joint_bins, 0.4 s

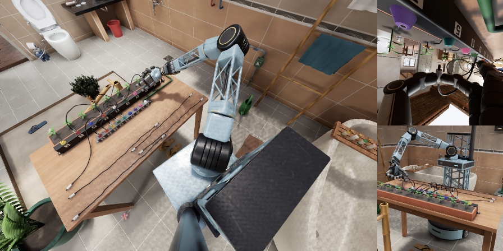R joints 56 67 52 97 -126 -31 -49, 862 -41 148, 57 76 -32, -81 57 -8, 5, tips 0 -18 158, 30 94 177, 0 10 160, -30 94 177. Torso joints 496. Base. Camera -8 162 830, 39 -30 -87, -61 -79 0

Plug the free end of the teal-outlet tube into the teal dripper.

110 143 110 92 99 66 153 0 128 128 128 128 128 128 128 128 128 128 128 128 128 128 128 128
